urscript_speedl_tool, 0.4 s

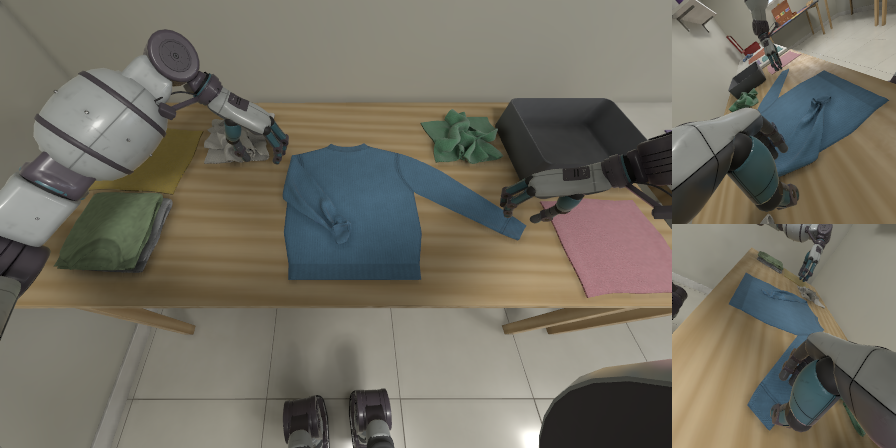R 472 537 344, 0 100 1, -93 0 37, 42, tips 22 26 153, 30 88 154, 6 89 154. L -194 478 483, -1 100 0, -100 -1 -1, 57, tips 22 -19 153, 30 -97 154, 5 -96 155. Base. Head -6 60. Camera 1382, 0 86 50, 100 0 0

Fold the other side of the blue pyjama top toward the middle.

speedl(in_tool([0.004, 0.000, 0.031, 0.01, 0.01, 0.36]), a=5) # right
rq_move(171) # right
set_thumb([0.000, -0.005, 0.003]) # right
set_index([0.000, 0.007, 0.002]) # right
set_middle([0.000, 0.002, 0.002]) # right
speedl(in_tool([0.000, 0.000, 0.000, 0.00, 0.00, 0.00]), a=5) # left
rq_move(134) # left
set_thumb([0.000, 0.000, 0.000]) # left
set_index([0.000, 0.000, 0.000]) # left
set_middle([0.000, 0.000, 0.000]) # left
set_base([0.000, 0.000, 0.000])
set_head([0.00, 0.00])
